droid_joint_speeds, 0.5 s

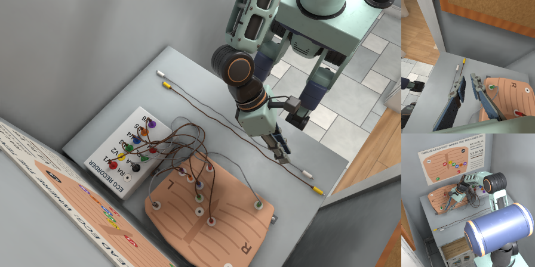R joints 11 32 14 103 38 52 36, 520 168 166, -1 60 -80, 87 40 29, 17. Torso joints 395. Base. Camera 800 171 828, -28 -28 -92, -61 79 -5

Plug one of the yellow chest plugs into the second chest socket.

[0.09, 0.39, 0.20, 0.17, 0.49, -0.26, 0.00, 0.87, -0.002, 0.000, 0.000, 0.000]
